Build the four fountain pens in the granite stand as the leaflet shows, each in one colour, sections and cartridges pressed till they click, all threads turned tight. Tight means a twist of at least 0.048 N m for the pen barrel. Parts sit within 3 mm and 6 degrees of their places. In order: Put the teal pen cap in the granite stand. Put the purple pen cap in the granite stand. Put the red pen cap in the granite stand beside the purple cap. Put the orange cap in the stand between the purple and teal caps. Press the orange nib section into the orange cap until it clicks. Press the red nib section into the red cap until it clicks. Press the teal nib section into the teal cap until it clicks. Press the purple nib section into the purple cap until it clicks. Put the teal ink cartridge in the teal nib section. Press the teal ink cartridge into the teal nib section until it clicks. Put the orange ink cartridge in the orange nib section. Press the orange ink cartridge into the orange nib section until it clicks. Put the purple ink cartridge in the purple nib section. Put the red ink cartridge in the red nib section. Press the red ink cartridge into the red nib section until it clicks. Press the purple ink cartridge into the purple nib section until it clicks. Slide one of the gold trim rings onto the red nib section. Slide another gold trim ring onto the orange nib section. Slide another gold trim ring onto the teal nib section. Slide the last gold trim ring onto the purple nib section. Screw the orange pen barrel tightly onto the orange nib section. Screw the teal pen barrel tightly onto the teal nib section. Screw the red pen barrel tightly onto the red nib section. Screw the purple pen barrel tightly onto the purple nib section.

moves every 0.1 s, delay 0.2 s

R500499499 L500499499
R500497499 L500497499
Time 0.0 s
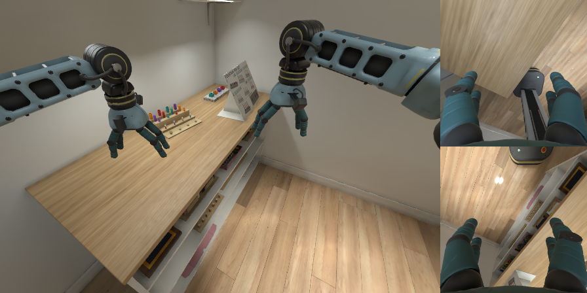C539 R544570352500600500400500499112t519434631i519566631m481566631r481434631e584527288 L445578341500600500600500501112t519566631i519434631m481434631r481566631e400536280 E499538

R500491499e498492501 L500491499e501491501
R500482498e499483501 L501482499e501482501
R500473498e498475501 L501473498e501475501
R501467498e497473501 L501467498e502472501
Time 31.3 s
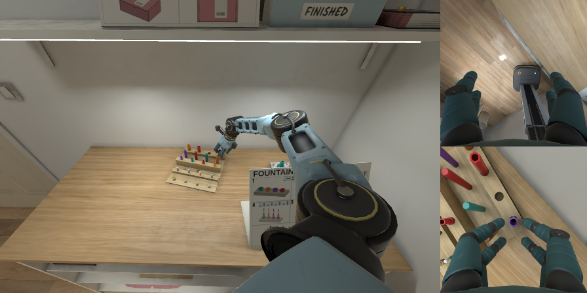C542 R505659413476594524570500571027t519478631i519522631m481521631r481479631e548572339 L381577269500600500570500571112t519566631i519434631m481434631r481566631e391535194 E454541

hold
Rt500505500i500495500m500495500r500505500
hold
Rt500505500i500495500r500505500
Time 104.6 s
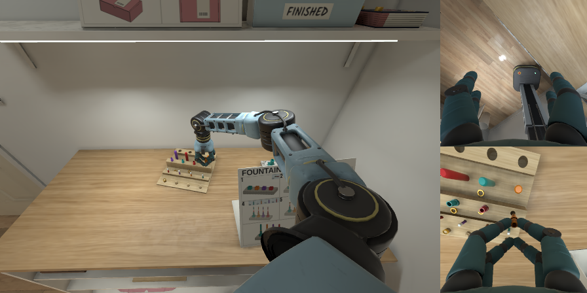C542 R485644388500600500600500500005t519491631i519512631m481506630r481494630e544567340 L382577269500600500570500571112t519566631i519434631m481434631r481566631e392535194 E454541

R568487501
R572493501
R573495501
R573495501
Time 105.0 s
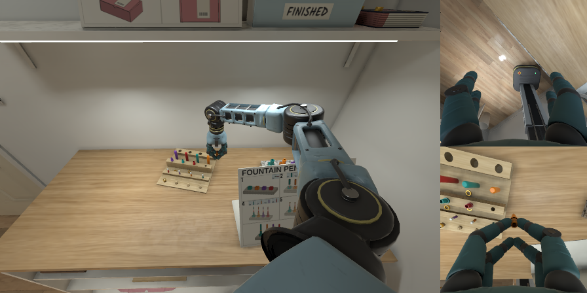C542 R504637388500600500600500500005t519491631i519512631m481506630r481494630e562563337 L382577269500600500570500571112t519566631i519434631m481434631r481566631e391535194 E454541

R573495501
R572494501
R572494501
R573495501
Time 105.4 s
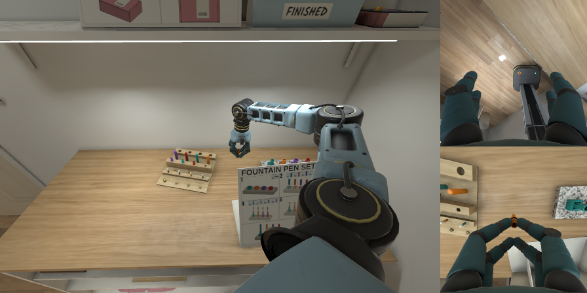C542 R529636389500600500600500500005t519491631i519512631m481506630r481494630e577561329 L382577269500600500570500571112t519566631i519434631m481434631r481566631e391535194 E454541

R573495501
R572494501
R572495501e518497484
R569498501e513499487
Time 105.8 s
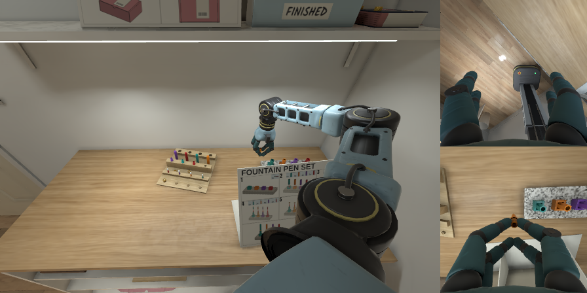C542 R554634390499600499600501500005t519491631i519512631m481506630r481494630e586558322 L381577269500600500570500571112t519566631i519434631m481434631r481566631e391535194 E454541

R562504500e509501492
R543513500t500507497i500486494
R524521499
R509517499
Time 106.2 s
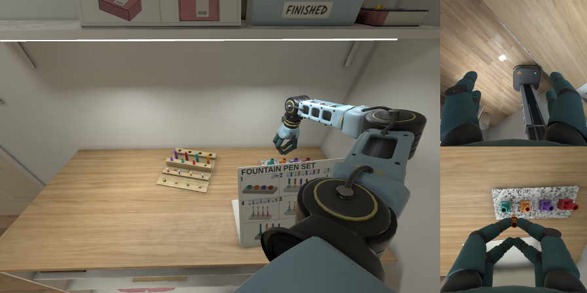C542 R577634390499600499600501500005t519491631i519512631m481506630r481494630e590557318 L381577269500600500570500571112t519566631i519434631m481434631r481566631e391535194 E454541

R502509499
hold
hold
hold
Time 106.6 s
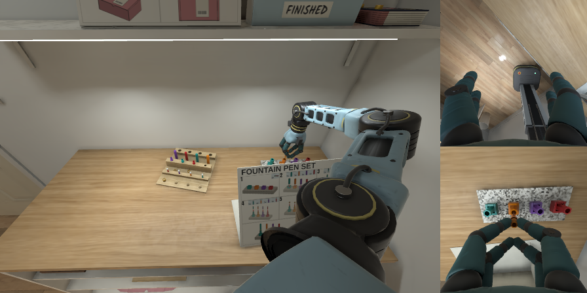C542 R581639390500600499600500500005t519490631i519511631m481506630r481494630e589558319 L381577269500600500570500571112t519566631i519434631m481434631r481566631e391535194 E454541

hold
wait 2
R499499498
R499499498
hold
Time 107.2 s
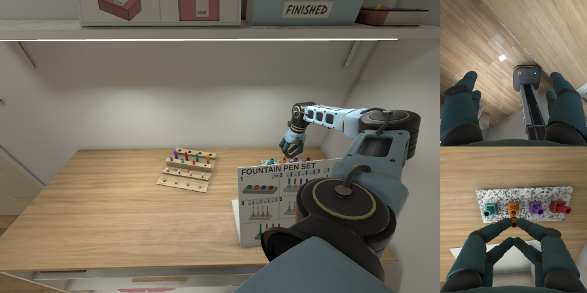C542 R581639390500600499600500500005t519490631i519511631m481506630r481494630e589558319 L381577269500600500570500571112t519566631i519434631m481434631r481566631e391535194 E454541

hold
R500501499500500499500
R500503499500500498500
R500506499
R500508499
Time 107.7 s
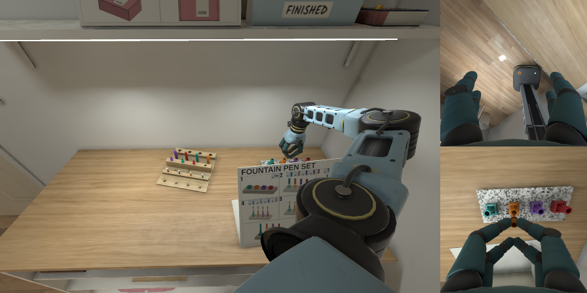C542 R581640390501600499600499500005t519490631i519511631m481506630r481494630e589558319 L381577269500600500570500571112t519566631i519434631m481434631r481566631e391535194 E454541

R500509499
R500509499
R500508499
R500508498
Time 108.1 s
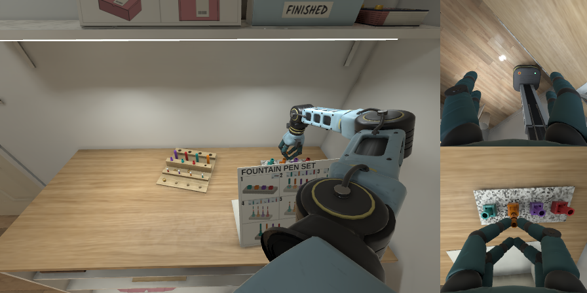C542 R581643391502600499600498500005t519490631i519511631m481506630r481494630e588559320 L381577269500600500570500571112t519566631i519434631m481434631r481566631e391535194 E454541

R500508498
R500508498
R500508499
R500508499
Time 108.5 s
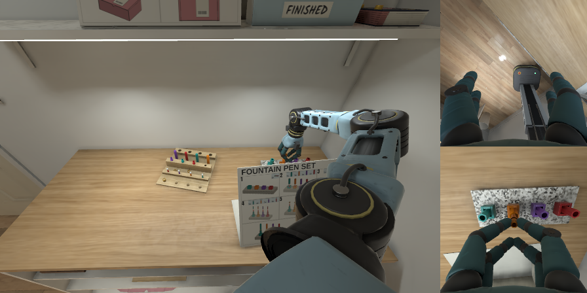C542 R581646391502600499600498500005t519490631i519511631m481506630r481494630e587559321 L381577269500600500570500571112t519566631i519434631m481434631r481566631e391535194 E454541

R500505499
hold
hold
R500499498
